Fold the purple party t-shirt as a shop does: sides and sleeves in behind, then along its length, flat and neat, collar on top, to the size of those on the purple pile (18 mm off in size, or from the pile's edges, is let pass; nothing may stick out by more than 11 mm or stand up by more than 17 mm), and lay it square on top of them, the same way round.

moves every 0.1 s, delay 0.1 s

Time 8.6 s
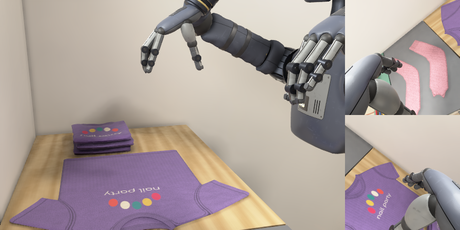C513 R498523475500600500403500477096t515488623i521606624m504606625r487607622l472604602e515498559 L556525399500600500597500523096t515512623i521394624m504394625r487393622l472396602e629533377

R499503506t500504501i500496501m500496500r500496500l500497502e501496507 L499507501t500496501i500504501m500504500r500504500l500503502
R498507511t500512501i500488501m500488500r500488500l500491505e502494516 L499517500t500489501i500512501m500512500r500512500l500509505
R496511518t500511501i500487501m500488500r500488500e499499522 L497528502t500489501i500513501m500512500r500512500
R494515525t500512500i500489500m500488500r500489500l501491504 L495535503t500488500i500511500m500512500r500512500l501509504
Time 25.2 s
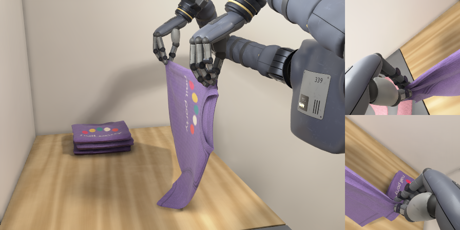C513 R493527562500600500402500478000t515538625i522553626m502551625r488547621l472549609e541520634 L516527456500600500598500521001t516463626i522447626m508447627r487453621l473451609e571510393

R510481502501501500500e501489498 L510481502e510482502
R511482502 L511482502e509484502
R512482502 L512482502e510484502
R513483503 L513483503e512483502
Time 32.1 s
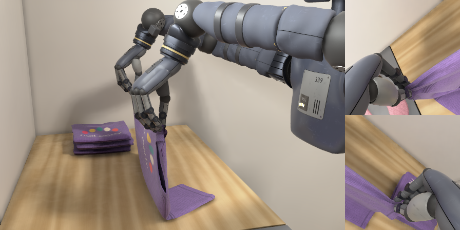C513 R465551556515599503404516479000t515538625i522553626m502550625r488547621l472549609e530517623 L488551450515599503597485521001t516463626i522447626m508447627r487453621l473451609e565507399

R485517497501500499500 L486517496500500499500
R486516497500500499500 L486516496500500499500
R486516497500500499500 L486516497500500499500
R486516497500500499500 L485517498501500499500
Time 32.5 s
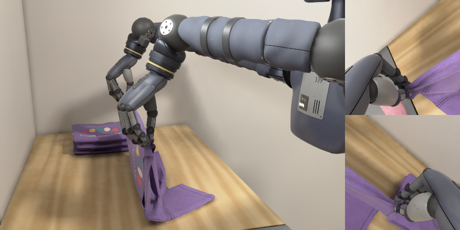C513 R459558555517598503404518479000t515538625i522553626m502550625r488547621l472549609e526519619 L482558449517599504596483521001t516463626i522447626m508447627r487453621l473451609e561511400

R485517497500500499500 L485516497501500499500e491504507
R485516497500500499500 L485516496500499498500e492504507
R486516497501500498500 L486515497
R486516497 L486517497500500499500
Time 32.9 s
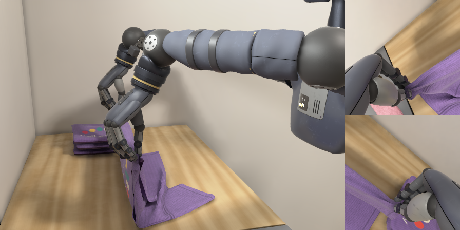C513 R452565553519598504404520479000t515538625i522553626m502550625r488547621l472549609e522522615 L475565448519598504596480521001t516463626i522448626m508447627r487453621l473451609e557513403

R485517497500500499500 L485517497501500499500
R485517497500500499500 L485517496501500498500
R485517497501500499500 L486516497
R486516497501500499500 L486516497500500499500
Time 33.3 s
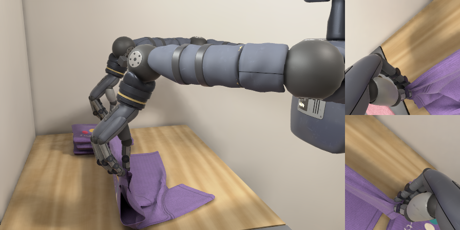C513 R446573552522597505405522479000t515538625i522553626m502550625r488547621l472549609e518524610 L469573446522597505595477521001t516463626i522448626m508447627r487453621l473451609e552518407

R486516497500500498500 L486516497500500499500
R486516497 L486517497500500498500
R486517497500500499500 L485517497
R486517497501500499500 L486517497500500499500
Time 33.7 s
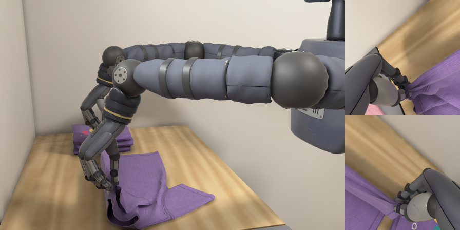C513 R440580550524597505405525479000t515538625i522553626m502550625r488547621l472549609e515527604 L463580445524597505595475521001t516463626i522448626m508447627r487453621l473451609e548523411

R486517497501500499500 L486517497500500499500
R486517497500500499500 L486517497501500499500
R487518497500500498500 L487518497501500499500
R487518498 L487517498500500499500
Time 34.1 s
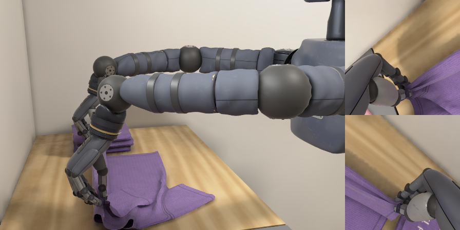C513 R434587549526596505406527479000t515538625i522553626m502550625r488547621l472549609e511531597 L457587444526596506594473521001t516463626i522448626m508447627r487453621l473451609e543528416

R487518497501500499500 L487518497500500498500
R488518498501500498500 L488518497
R489520499 L488517498500500499500
R490518500 L489514499500500499500
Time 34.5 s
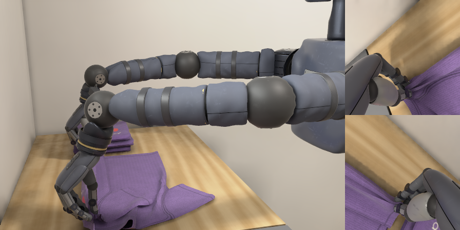C513 R429595548529595507407530479000t515538625i522553626m502550625r488547621l475547608e508535587 L452595442528596507593471520001t516463626i522448626m508447627r487453621l473451609e539534424

R493511499500500499500t503530487i498481492m502493497 L493509500500500499500
R496509501t503531487m502492497 L496506499
Rt504534484i498479491m502491496 L497504499
R498502501t505537482i500477490
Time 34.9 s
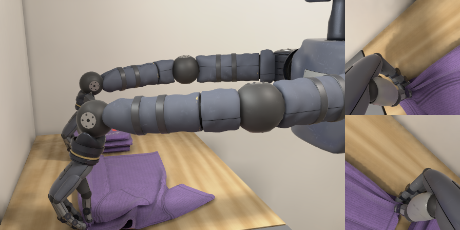C513 R426599547530595507407531480000t514538625i519553626m503550626r488547621l474548609e507538581 L449599442530595507593470520001t516463626i522448626m508447627r487453621l473451609e536538430

R500499500t503530487i499481492m502492496
Rt502527489i498484493m502494497
Rt501521493i498487495m501495498
hold
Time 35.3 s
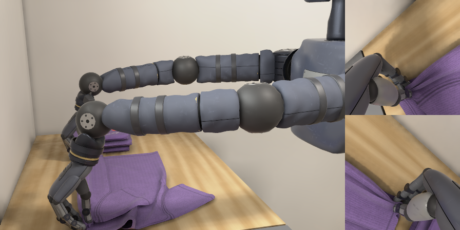C513 R426599548530595507407531479000t517537626i523553626m504550626r488547621l473549609e507539580 L449599442530595507593470520001t516463626i522448626m508447627r487453621l473451609e536538430

hold
hold
B504500500
B514500500
L499501500 B524500500
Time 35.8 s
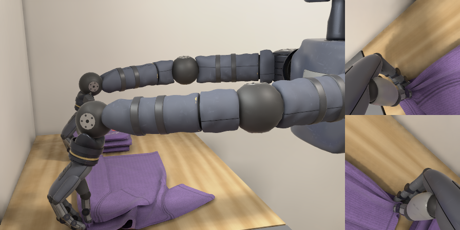C513 R425599547530595507407531479000t516537626i523553626m504551626r488547621l473549609e506539580 L449599442529595507593470520001t516463626i522448626m508447627r487453621l473451609e536538430

B525500499
B515500499
hold
Rt500522492
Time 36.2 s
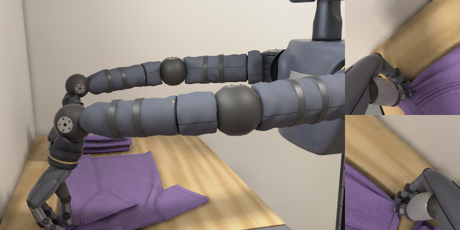C513 R415600545531595507407532480000t516537626i523552626m504551626r488547621l473549609e498539579 L438600440530595507593469520001t516463626i522448626m508447627r487453621l473451609e527538428

Rt501526490i497484494m501493497
Rt500521492i497486495m501494497
hold
hold
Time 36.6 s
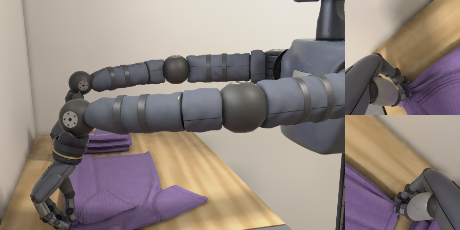C513 R418598546529595507407530480000t516537626i522552626m504550626r488547621l473549609e498538579 L441598440529595506593470520001t516463626i522448626m508447627r487453621l473451609e527537428

hold
hold
hold
hold
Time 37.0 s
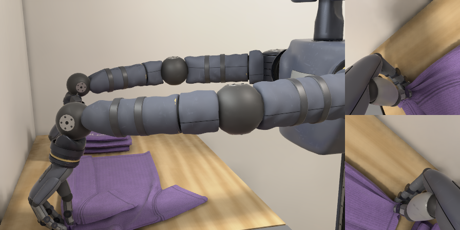C513 R417599546530595507407531480000t516537626i521552626m504550626r488547621l473549609e498539578 L440599440530595507593470520001t516463626i522448626m508447627r487453621l473451609e527538429

hold
hold
hold
hold
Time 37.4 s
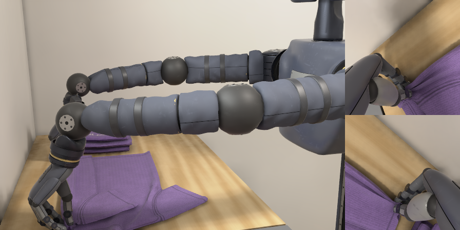C513 R417599546530595507407531480000t516537626i521552626m504550626r488547621l473549609e498539579 L440599440530595507593470520001t516463626i522448626m508447627r487453621l473451609e527538429

hold
hold
R496499499499500502500 L497500499500500502500
R493499498499500505500 L493499498499500504500
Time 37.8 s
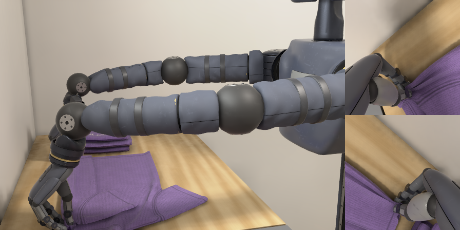C513 R417599546530595507407531480000t516537626i521552626m504550626r488547621l473549609e498539579 L440599440530595507593470520001t516463626i522448626m508447627r487453621l473451609e527538429

R491500498499500506500 L491499497499500505500
R491500498499500505500 L491500498499500505500
R494499499499500503500 L495500498499500504500
hold
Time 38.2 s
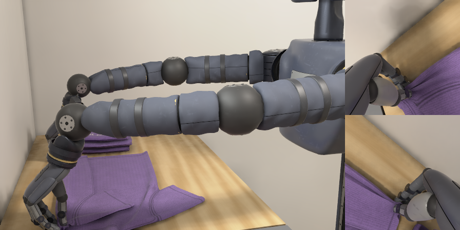C513 R413599545523597505405524479000t516537626i521552626m504550626r488547621l473549609e498539579 L436599439523597505595476520001t516463626i522448626m508447627r487453621l473451609e527538429

R500500500
hold
hold
hold
Rt501521493i499487495m500495497 L499500500i497522490
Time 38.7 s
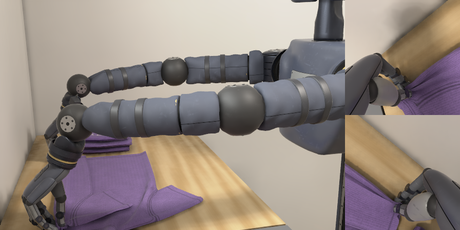C513 R412599545522597505405523479000t516537626i521553626m504550626r488547621l473549609e498539578 L436599439522597505595478521001t516463626i522448626m508447627r487453621l473451609e527538428

R499499500500501501500t500513496i500494498m500501499r499506501l498506501 Lt502474488i498513494m497506495r499494501l498494501
Rt500497498i501510501m500511500r499516501l498513501 L499499501t500497496i499495499m498493498r500487501l498484501
R499499500t499486499i500516499m500515500r500518500l499519501 L499499499t499514499i499488499m498484499r500478501l499481501
R499499500t499483499i499517499m500518500r500519500l501518499 L499499499t499516499i499482499m499487499r500485500l501482499
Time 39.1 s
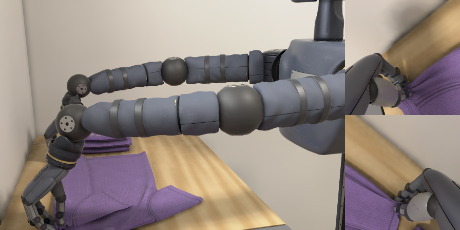C513 R412599545522598505405522480002t516538625i521555627m504555626r487554622l471555610e498539579 L435599439522597505595478521003t515463625i522446626m505445626r487447622l471444610e527538429

R499498499r501511500 L499499500t499516501i500484500m499488500r501492499
Rt500495500m500505500l501506499 L499499501t500506500i500492500m499494500r501495499
R499499500t500499500i500501499m500501499 L499499500t500501500i500499500m500497500
R499499501 L499499500500499500500r500497500
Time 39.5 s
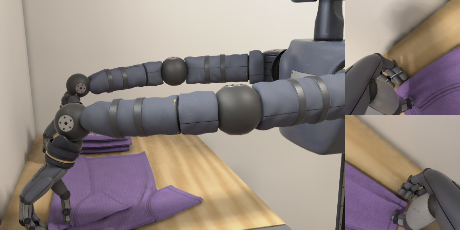C513 R412598544522598505405522480035t515522624i521572626m504572626r488571622l472573609e498539578 L435598439522597505595478520036t515479624i521428625m504429625r488431622l472427609e527538430

R499499500 L499499500t500499500
R499499500 L499499500
R499499499 L499498500
hold
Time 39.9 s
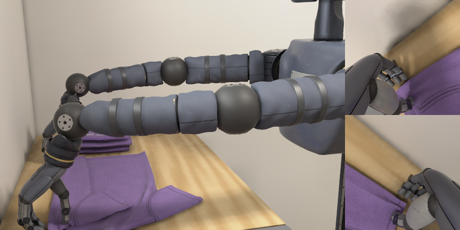C513 R411598545522598505405522480035t515522624i521572625m504572625r488572622l472574609e498539577 L434598439522597505595478521035t515478624i521429625m504428625r488428622l472426609e526538431

R500499500
hold
hold
R500494500 L500494499
R500487500500500501500 L500487499499500501500
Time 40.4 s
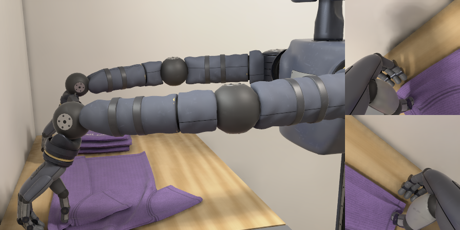C513 R411598544522598505405522480035t515522624i521572625m504572625r488572622l472574609e498539576 L434598439522597505595478521035t515478624i521429625m504428625r488428622l472426609e526538431

R501479500500499503500 L501479499499501503500
R503474501500499504500 L503474500499501504500
R506471501499500504500 L506472502499500504500
R511473502499500503500 L510472504499500504500
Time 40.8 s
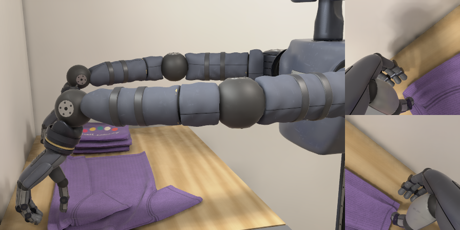C513 R411592544519598505404519479035t515522624i521572625m504572625r488572622l472574609e499535581 L434591438519598504596481521035t515478624i521429625m504428625r488428622l472426609e528534427

R520474504499500503500 L518473507500500503500e513478474
R529474505499500503500 L526474511500500503500
R537477507499500503500 L534477515499500503500
R541480508499500503500 L538480516499500503500
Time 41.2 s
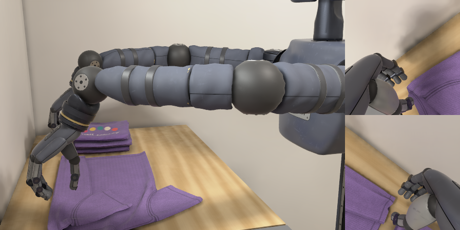C513 R419578546513599503403513479035t515522624i521572625m504572625r488572622l472574609e503528595 L441578442513599503597487521035t515478624i521429625m504428625r488428622l472426609e534525415

R540486507499500503500 L539486516500500503500
R537490506499500503500 L538491515500501503500e519487479
R533496506499499502500 L536495514500501502500
R529498506500499501500 L534498513500500501500
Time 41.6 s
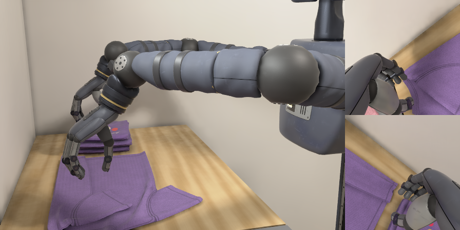C513 R435572549507600502402507479035t515522624i521572625m504572625r488572622l472574609e512525612 L457572448507600501597493521035t515478624i521429625m504428625r488428622l472426609e543519404

R526500505500500501500 L533500513500500501500
R525500504 L533500512499500501500
R525500504499500501500 L534500512e511494491
R524499505 L535500512500500501500e511495491
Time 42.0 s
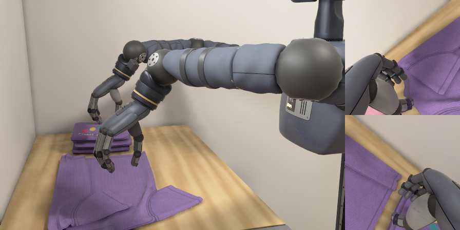C513 R447572552505600501402505479035t515522624i521572625m504572625r488572622l472574609e518526621 L472571454505600501598495521035t515478624i521429625m504428625r488428622l472426609e549517399

R524500506500500501500 L536500512500500501500e511495491
R523500505500500501500 L536500511500500501500e510495493
R522500504500500501500 L537500511500500501500
R521500504500500501500 L537500510499500501500
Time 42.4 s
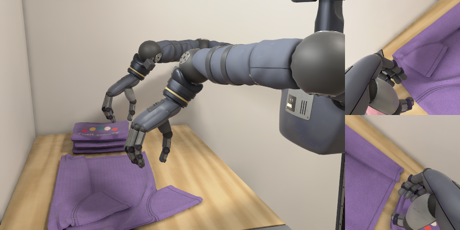C513 R457571554502600501402503479035t515522624i521572625m504572625r488572622l472574609e525527627 L487571459502600501598498521035t515478624i521429625m504428625r488428622l472426609e553514395

R518500504500500501500 L533500509
R514500503 L528500508500501500500
R510500502500499501500 L520500506
R507500501 L513501504500500500500
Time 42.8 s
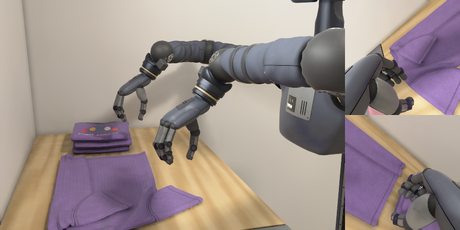C513 R465571556501600501402501479035t515522624i521572625m504572625r488572622l472574609e529528631 L501571463500600500598500521035t515478624i521429625m504428625r488428622l472426609e556514393

R503500501500500500500 L507501502
hold
R500500500
hold
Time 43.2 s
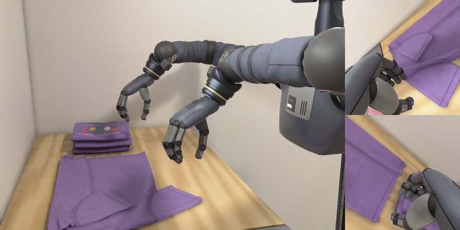C513 R467571556500600501402500478035t515522624i521572625m504572625r488572622l472574609e531528632 L505572464500600500598500521035t515478624i521429625m504428625r488428622l472426609e556514393

hold
R500500500
R500502500t500505500i500497500m500496500r500495500l500495500 L500501502t500495500i500505500m500504500r500505500l501505500
R500505500 L501505504
R501510499t500504500i500497500m500496500e501499501 L502509507t500496500m500504500e493499506
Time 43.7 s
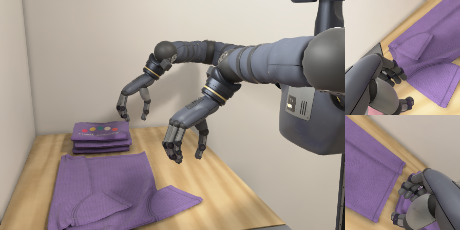C513 R467572556500600501402500478033t515523624i521571625m504571625r488570622l472573609e531528632 L505572465500600500598500521032t515477624i521430625m504429625r488429622l472428609e556514394

R501514499t500502500i500497500 L502514509t501495499i500502500m500501500l500501500
R502518499499500500500t500505499i500499500 L502518511t500499500m500502500
R502522499t500501500i500499500 L503522512t500496499i500503499m500501500
R501524499t500504499i500499500m500499500 L503523511t500502500i501500500m500499500
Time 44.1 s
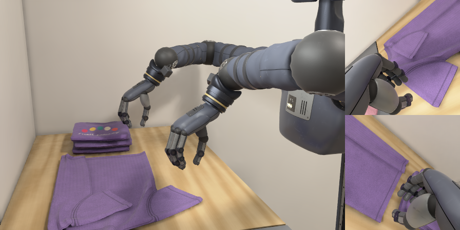C513 R467577556500600500402500478024t515528624i521567625m504567625r488567622l473569609e531529632 L506577468500600500598500521023t515471624i521434625m504433625r488433622l473431609e552515396

R501525499t501508498i500496499m500498499 L502524509t500502500i500499500m499500500
R501525499t500500501i500501500m500501500 L502525507t500502501
R501525499t500495502i500500501m500500501 L501525506m500501500e490512508
R500524500t499494501 L501524504500499501500e491511507
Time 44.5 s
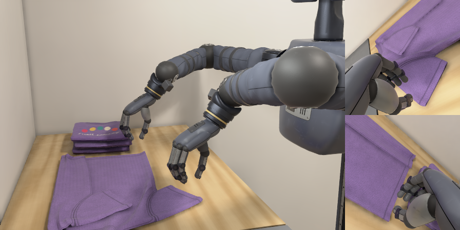C513 R468588555500600500402500478017t516533623i521565624m504566624r488567622l473569609e530532632 L507588472501600500598499521024t515473624i521434625m504433625r488433622l473431609e546521400

R500521501t500497500 L500521502
R500516500 L500517501500500500500
R500512500 L500512500
R500507500 L500507500
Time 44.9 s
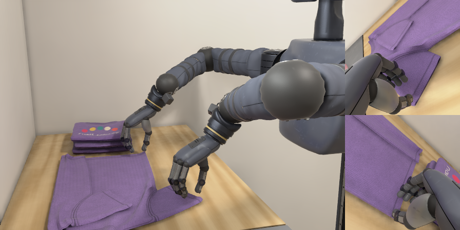C513 R468597555500600500402500478024t515527624i521566626m504566626r488567622l473569609e530535632 L507597474500600500598500522024t515473625i521434625m504434625r488433622l473431609e543526402

hold
hold
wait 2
R500500500 L501501500
R500501500 L501502500
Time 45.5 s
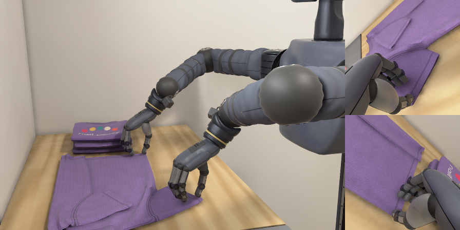C513 R468599555500600500402500478024t515527624i521566626m504566626r488567622l473569609e529536631 L507599474500600500598500522024t515473625i521434625m504434625r488433622l473431609e543527402

R500502500 L500503500
R500503500 L500504500
L500504500
R500502500 L500503500
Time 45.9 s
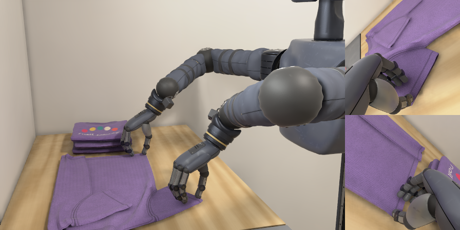C513 R468600555500600500402500478024t515527624i521566626m504566626r488567622l473569609e529536631 L507600474500600500598500522024t515473625i521434625m504434625r488433622l473431609e543528402

Rl499500500 L500503500
R500502500 L500504500
R500502500
R500503500
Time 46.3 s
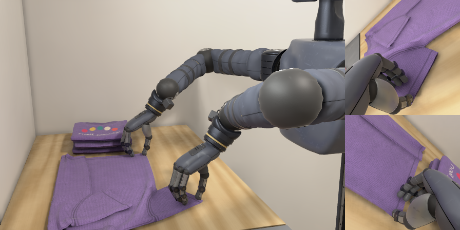C513 R468600555500600500402500478024t515527624i521566626m504566626r488567622l472569609e529536631 L507601474500600500598500522024t515473624i521434625m504434625r488433622l473431609e543528402

hold
R500503500i501500500
Rm500501500 Li501499501
R500504500i501501500 Lm500500501
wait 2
Ri500501500l501500500
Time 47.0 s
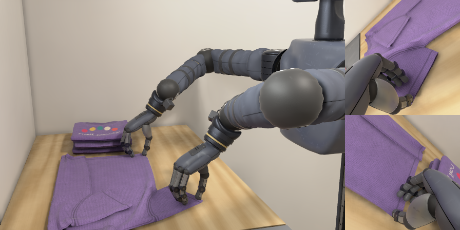C513 R468601555499600500402499479024t515527624i521566625m504566625r488567622l473569609e529536631 L507601474500600500598500522023t515473624i521434626m504434626r488433622l473431609e543529402

Li500499500
hold
Rt500505500i500496500m500496500r500494500l500495500 Lt500495500i500506500m500506500r500505500l500505500
Li500505500
Rt500505500i500495500m500496500r500494499l499495500 Lt500494500i500506500m500506500r500505500l500505500
Rt500505500i500495500m500496500r500494499l500495500 Lt500494500i500506500m500506500r500505500l500505500
Rt500505500i500495500m500496500r500495500l500495500 Lt500494500i500506500m500506500r500505500l500505500
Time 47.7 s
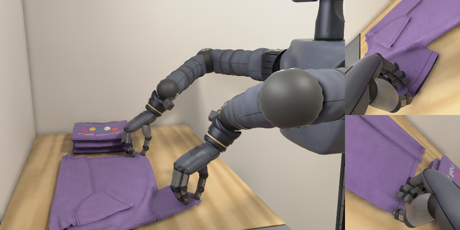C513 R468601555500600500402500479016t515531625i521562625m504562625r488561622l473564609e529536631 L507601474500600500598500522015t515469625i521439626m504440626r488438622l473436609e543529402

Rt500505500i500495500m500496501r500496500l500495500 L500503500t501494500i500507500m500506500r500505500l500505500
Rt500505500i500495500m500496501r500495500l500495500 Lt501493499i500507499m500506499r500505500l500505500
Rt500506500i500494500m500495500r500495500l500495500 L500504500t501493500i500507499m500506500r500505500l500505500
Rt500506500i500494500m500495500r500495500l500495500 Lt500494500i500506499m500506500r500505500l500505500
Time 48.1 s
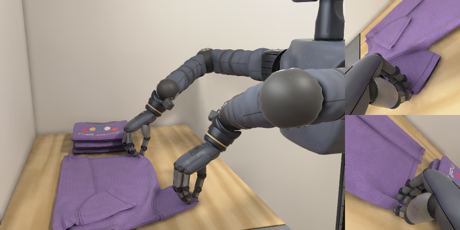C513 R468601555500600500402499479006t515536625i521557626m504557625r488555622l473557609e529536631 L507601474500600500598500522001t515463625i521447626m504447626r488444622l472443609e543528402

Rt500507499i500494499m500495500r500495500l500495500 Lt500497499m500503500r500506500l500506500
Rt500508499i500493498m500495500r500496500l500495500 Lt502484494i499509496m500505497r500506500l500505500
Rt500504499i500493498m500494500 L500504499t503471488i498515494m501508496
Rt500505498i499497499m500499499 Lt505463482i497519491m501510494
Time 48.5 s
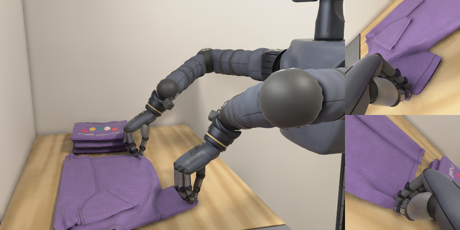C513 R468600555499600500402499478000t515539626i522553626m504553626r488548622l472551609e529536631 L507601474500600500598500522000t515462625i522450626m504450626r488452622l472450609e543528403

R500504501t501518493i498491496m500496497
Rt503530487i498485494m501493496 Li495513493
Rt505537482i498480491m501491495 Lt505473485i497516492
R500504500
